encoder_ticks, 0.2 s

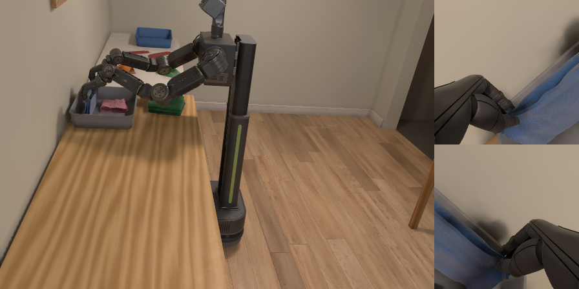R joints 52 12 -34 69 14 -66 27, 713 -131 146, 18 0 -98, 98 1 18, 3, tips 12 28 106, 18 44 106, 3 44 105, -11 39 102, -23 39 92. L joints 54 13 -41 68 15 -66 35, 710 111 141, 17 0 -98, -98 -1 -17, 2, tips 14 -28 106, 18 -43 106, 1 -43 106, -10 -39 102, -23 -40 91. Torso joints 744. Base. Camera 335 2164 964, -14 -88 -46, -99 11 10
2634,2187,1662,2833,2207,1298,2360,3,12,28,106,18,44,106,3,44,105,-11,39,102,-23,39,92,2660,2192,1580,2825,2217,1297,2447,2,14,-28,106,18,-43,106,1,-43,106,-10,-39,102,-23,-40,91,744,0,0,2048

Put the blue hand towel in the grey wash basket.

2612,2195,1661,2864,2201,1290,2369,0,17,66,86,16,24,96,4,34,100,-11,38,102,-23,39,92,2638,2202,1579,2856,2210,1289,2458,0,17,-65,87,15,-23,96,4,-32,100,-10,-39,102,-23,-40,91,744,0,0,2048
